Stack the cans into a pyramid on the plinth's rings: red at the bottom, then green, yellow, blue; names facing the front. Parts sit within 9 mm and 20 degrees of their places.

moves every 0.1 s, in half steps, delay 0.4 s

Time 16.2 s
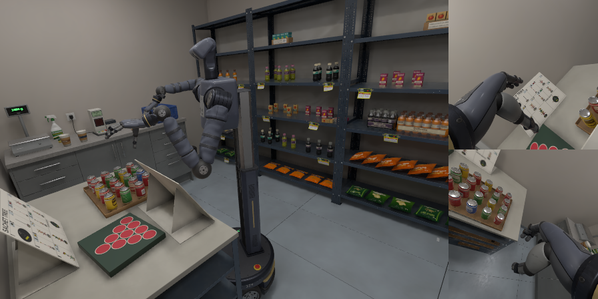C519 R354586673500600500415500447061t515509624i524585625m506585625r490540566l479539560e440533726 L376570503445582483578557525096t515512623i521394624m504394625r487393622l472396602e461613508

L500500502 B511500515
B508500513
B505500509
hold
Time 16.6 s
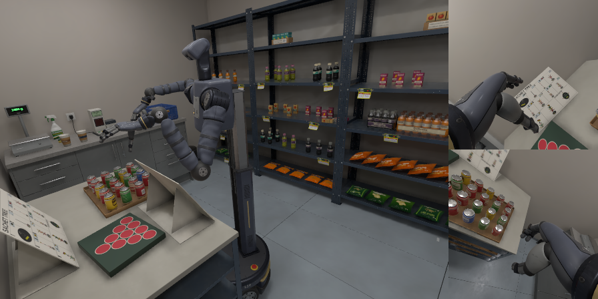C519 R341586660500600500419500441061t515509624i524585625m506585625r490540566l479539560e424533720 L376570493447582479576557530096t515512623i521394624m504394625r487393622l472396602e460613504

B500500508
B499500518
B500500532
L501500496 B500500543
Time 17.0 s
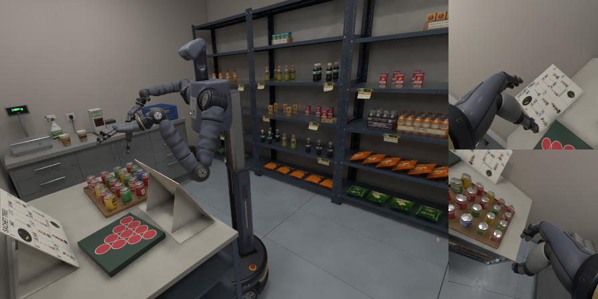C519 R337586655500600500421500438061t515509624i524585625m506585625r490540566l479539560e419533718 L376570489447582478575557532096t515512623i521394624m504394625r487393622l472396602e460613502

R498500492 B500500552
L501500494 B500500561
B500500568
B500500573
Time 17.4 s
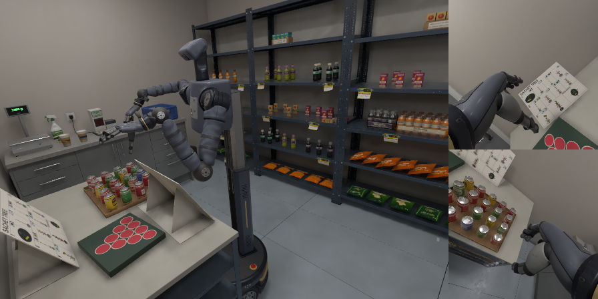C519 R334586647500600500425500434061t515509624i524585625m506585625r490540566l479539560e410533713 L383569483449582474573557537096t515512623i521394624m504394625r487393622l472396602e467613501

L502500500 B499500576
R500500498 B499500578
B500500577
B500500574
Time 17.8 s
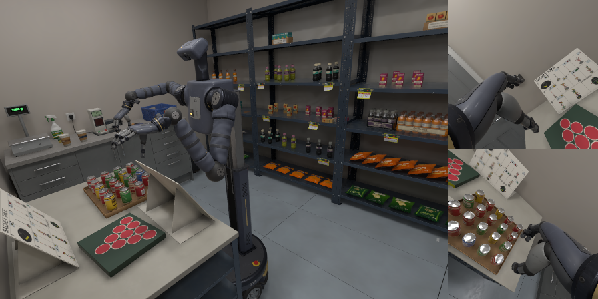C519 R326586618500600500439500421061t515509624i524585625m506585625r490540566l479539560e387533697 L405569466455582465565557550096t515512623i521394624m504394625r487393622l472396602e486613501

B499500568
L500500502 B499500561
R501498504 B500500552
B500500542
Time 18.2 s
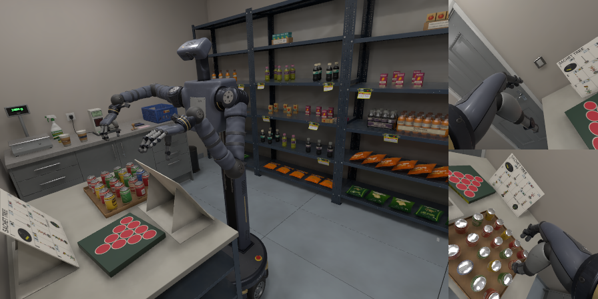C519 R325586578500600500461500408061t515509624i524585625m506585625r490540566l479539560e365533673 L441570452465582455550557565096t515512623i521394624m504394625r487393622l472396602e507613505

R498500502 L498500500 B499500530
L496500501 B499500518
R499500504
L496498503
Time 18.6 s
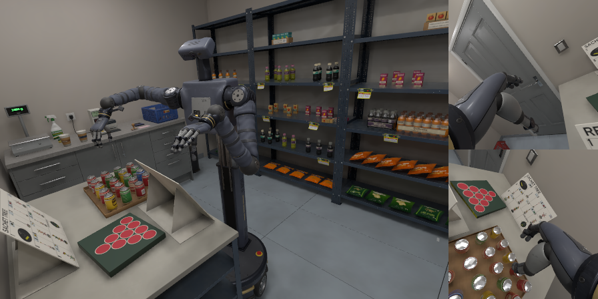C519 R329586553500600500477500403061t515509624i524585625m506585625r490540566l479539560e354533654 L464570448473582450539557572096t515512623i521394624m504394625r487393622l472396602e521613511

hold
R500500500 L500500500
hold
hold
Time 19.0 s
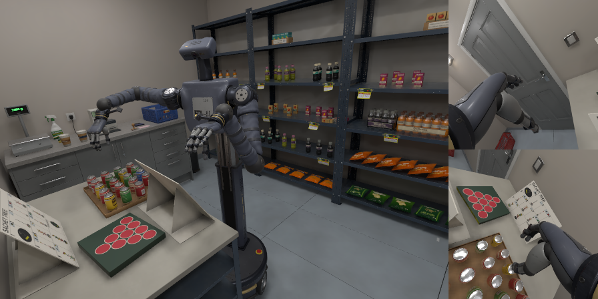C519 R331586549500600500480500402061t515509624i524585625m506585625r490540566l479539560e352533650 L469570448474582449536557574096t515512623i521394624m504394625r487393622l472396602e523613513

hold
hold
R500502500 L500502500
R500512500e500512500 L500512500e500512500
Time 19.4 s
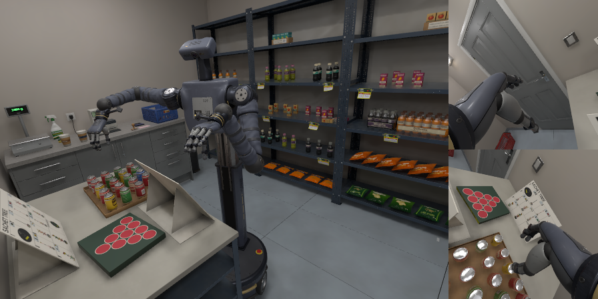C519 R330586549500600500480500402061t515509624i524585625m506585625r490540566l479539560e353533650 L468570448474582449536557573096t515512623i521394624m504394625r487393622l472396602e523613512

R500528500e500530500 L500528500e500530498
R500544500e500542500 L500544500e500542502
R500552500e500542500 L500552500e503546507
R500550500e500542500 L500550500e503546507
R500544500e500542500 L500544500e500544502
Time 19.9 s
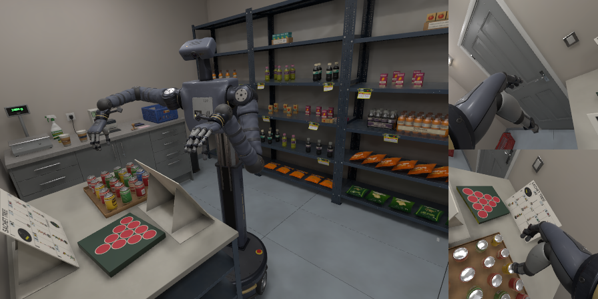C519 R330589549500600500480500402061t515509624i524585625m506585625r490540566l479539560e353536650 L468573448474582449536557573096t515512623i521394624m504394625r487393622l472396602e523616513

R500538500e500542500 L500538500e498540498
R502528500e500540500 L500528500e494534489
Re500526500 L500514500e495520487
R500502500 Le499506494
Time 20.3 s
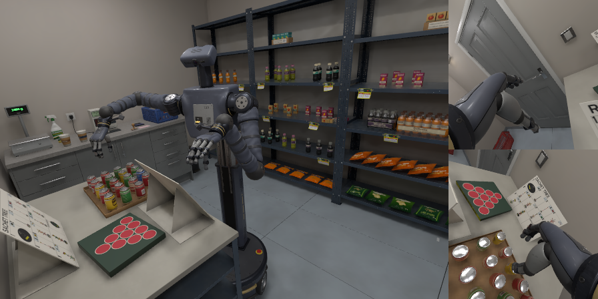C519 R330599549500600500480500402061t515509624i524585625m506585625r490540566l479539560e353545650 L468582448474582449536557573096t515512623i521394624m504394625r487393622l472396602e524626514

hold
hold
hold
R494508503500498500500
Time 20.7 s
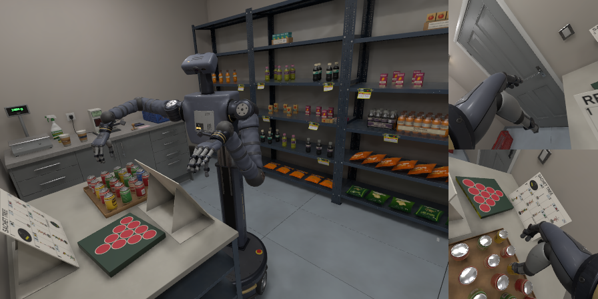C519 R330603549500600500480500402061t515509624i524585625m506585625r490540566l479539560e353550651 L468587448474582449536557573096t515512623i521394624m504394625r487393622l472396602e523631512

R483516507500494500500
R459536520500486500500
R435558533500480500500
R419574542500474500500
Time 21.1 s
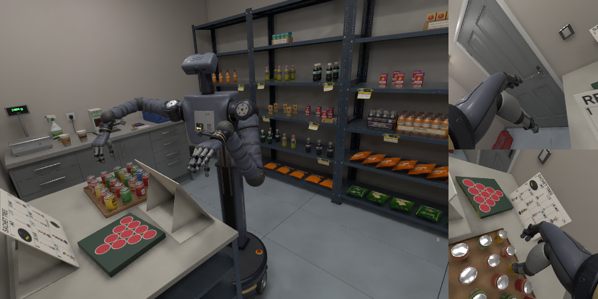C519 R330604550500600500480500402061t515509624i524585625m506585625r490540566l479539560e353550651 L468587448474582449536557573096t515512623i521394624m504394625r487393622l472396602e523631513

R409582546500470500500
R405584547500468500500
R407582546500468502500
R415576543498472502500
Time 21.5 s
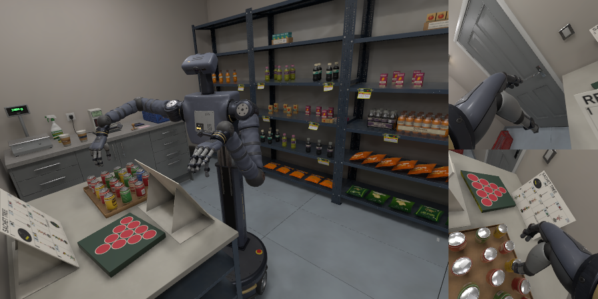C519 R320613555500600500491500400062t515509624i524585625m506585625r490540566l479539560e352551649 L468587448474582449536557573096t515512623i521394624m504394625r487393622l472396602e523631513

R426566539498476502500 L502500500
R450544528500482502500
R474522515500490502500
R491508506
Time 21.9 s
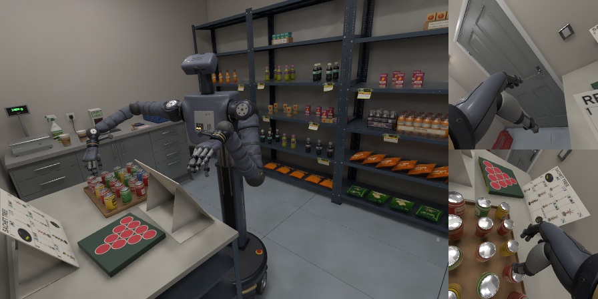C519 R298633566501600500517500401062t515509624i524585625m506585625r490540566l479539560e345558639 L468587448474582449536557573096t515512623i521394624m504394625r487393622l472396602e523631513

hold
hold
hold
R498524500
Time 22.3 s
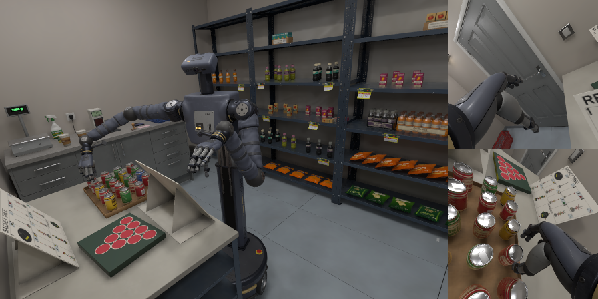C519 R291639569500600499525499403061t515509624i524585625m506585625r490540566l479539560e342563632 L468587448474582449536557573096t515512623i521394624m504394625r487393622l472396602e523631513

R498546500t500501500i500499500m500499500
R500548500
R500538500t500505500i500496500m500496500
R500524500t500512500i500488500m500488500
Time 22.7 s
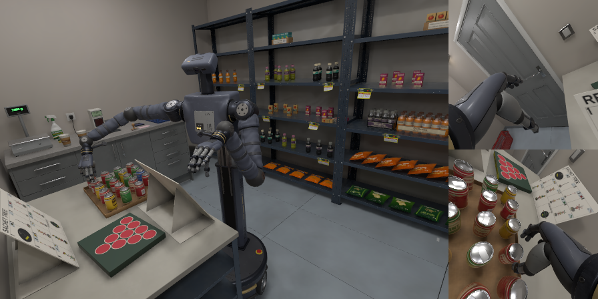C519 R291641570500600500525500403062t515509624i524585625m506585625r490540566l479539560e342563631 L468587448474582449536557573096t515512623i521394624m504394625r487393622l472396602e523631513

R500510502t500512500i500488500m500488500
Rt500511500i500489500m500489500
R500502500t501508499i499497499m500499499r500500499l500500499
Rt502519497i499494499m500496498r500500497l501500497
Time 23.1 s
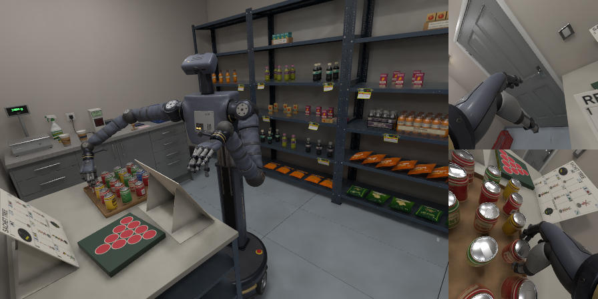C519 R291649569500600500525500403056t515511624i524583625m506583625r490540566l479539560e341567628 L468587448474582449536557573096t515512623i521394624m504394625r487393622l472396602e523631513

Rt503527494i498490498m500492497
R500500500i499488498m500490497r500500497
R502488500t502527493i499484497m500487496r500500497l501500497
R502470498t502526494
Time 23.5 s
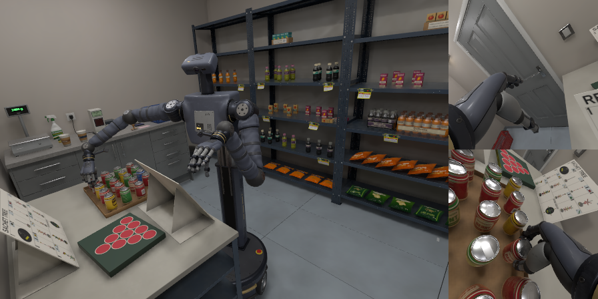C519 R290650570500600500525500403047t515515625i524577626m506576626r490540566l478539559e341567628 L468587448474582449536557573096t515512623i521394624m504394625r487393622l472396602e523631513

R500434498i498484497r500500497
R500402500r500500497l500500498
R502388500
R505392495502502500500r500501497l500501498
